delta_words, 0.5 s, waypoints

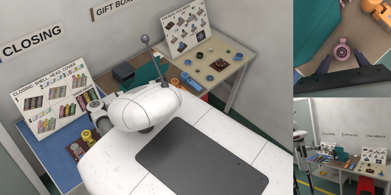R 82 1231 1034, -3 94 33, 100 0 10, 70. Base. Camera 1283, 1 76 65, 100 -1 0

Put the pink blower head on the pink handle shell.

R left 2 down 38 away 13 close 7 B500500500
